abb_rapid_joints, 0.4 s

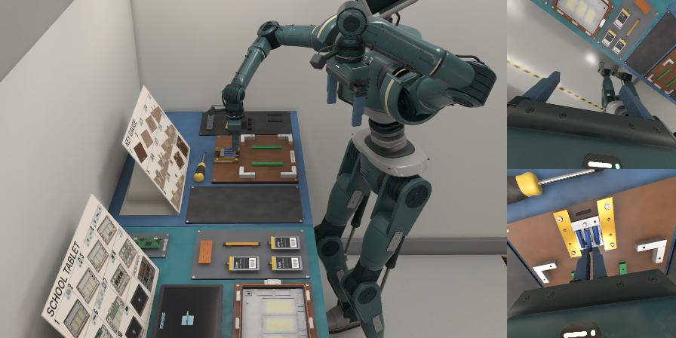R joints 68 66 -97 106 73 -67 65, 391 -326 52, 0 0 -100, -35 -94 0, 7. L joints 160 61 -126 93 -58 115 -151, 360 379 521, 0 0 -100, 0 -100 0, 110. Torso joints 472. Base. Camera 960 1428 1109, -29 -80 -53, -94 34 0
T_ROB_R: MoveAbsJ [67.9,65.8,-97.4,106.2,72.5,-66.7,65.0], vmax, fine, tool0;
T_ROB_R: g_MoveTo 6.7;
T_ROB_L: MoveAbsJ [159.7,61.1,-126.4,93.3,-58.1,115.3,-151.0], vmax, fine, tool0;
T_ROB_L: g_MoveTo 110.0;
Set_torso [471.7];
Set_base [0.0,0.0,0.0];

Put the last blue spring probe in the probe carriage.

T_ROB_R: MoveAbsJ [67.0,65.3,-97.6,105.4,71.8,-65.6,65.0], vmax, fine, tool0;
T_ROB_R: g_MoveTo 0.0;
Set_base [-0.1,0.0,0.0];
